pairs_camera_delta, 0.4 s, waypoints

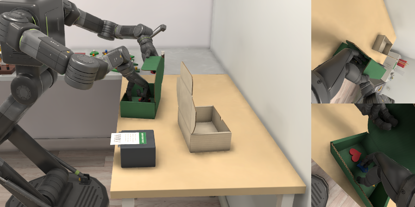R -83 -15 1579, -15 92 36, 94 1 35, 38, tips 15 21 125, 23 74 126, 5 74 126, -10 40 66, -21 39 60. L -17 -180 1584, -11 40 -91, -47 -83 -31, 46, tips 12 -16 124, 26 -77 125, 6 -77 125, -10 -40 67, -22 -39 60. Base. Camera 1455, 1 -92 -40

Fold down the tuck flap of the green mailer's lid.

R: position x=-2 y=+8 z=+1 rotation rx=-0.7 ry=-0.4 rz=+1.2 grip=+1 thumb thumb_x=+0 thumb_y=+0 thumb_z=+0 index index_x=+1 index_y=+3 index_z=+0 middle middle_x=+1 middle_y=-1 middle_z=+0 little little_x=+0 little_y=+0 little_z=+0 | L: position x=+2 y=+26 z=+11 rotation rx=+0.9 ry=-3.3 rz=+8.4 grip=-10 thumb thumb_x=-2 thumb_y=-2 thumb_z=-1 index index_x=+0 index_y=-4 index_z=+0 middle middle_x=+0 middle_y=+0 middle_z=+0 ring ring_x=+0 ring_y=+1 ring_z=-1 little little_x=+0 little_y=+0 little_z=+0 | base forward=+0 left=+0 turn_left=+0.0
